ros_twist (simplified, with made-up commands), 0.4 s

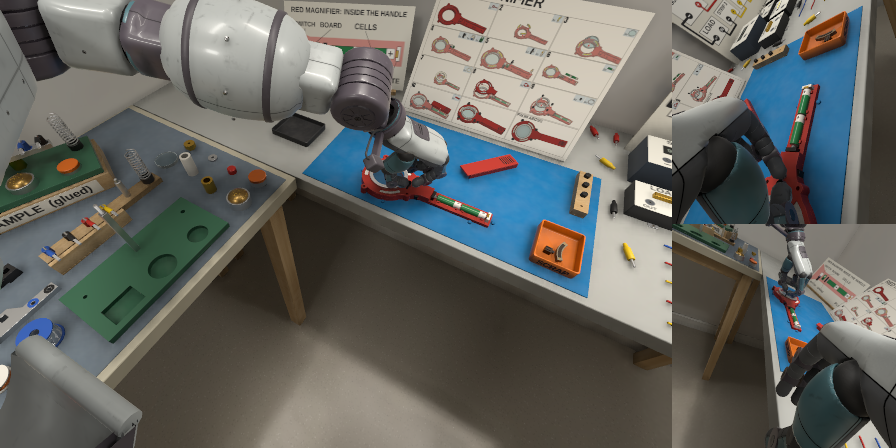R 541 -378 68, 1 19 -98, 39 90 18, 38, tips 21 29 153, 30 87 155, 6 87 154. L 669 106 39, 14 10 -98, -59 81 0, 0, tips 24 -44 133, 27 -71 135, 9 -54 84. Base. Camera 208 34 497, 53 27 -80, 46 -89 0

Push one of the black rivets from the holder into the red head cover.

right_twist: {linear: {x: 0.000, y: 0.000, z: 0.000}, angular: {x: 0.00, y: 0.00, z: 0.00}}
right_gripper: {position: 0.038}
right_thumb: {thumb_x: 0.000, thumb_y: 0.000, thumb_z: 0.000}
right_index: {index_x: 0.000, index_y: 0.000, index_z: 0.000}
right_middle: {middle_x: 0.000, middle_y: 0.000, middle_z: 0.000}
left_twist: {linear: {x: -0.011, y: -0.009, z: -0.017}, angular: {x: 0.00, y: 0.00, z: 0.00}}
left_gripper: {position: 0.001}
left_thumb: {thumb_x: 0.000, thumb_y: 0.000, thumb_z: 0.000}
left_index: {index_x: 0.000, index_y: 0.000, index_z: 0.000}
left_middle: {middle_x: 0.000, middle_y: 0.000, middle_z: 0.000}
cmd_vel: {linear: {x: 0.000, y: 0.000}, angular: {z: 0.000}}
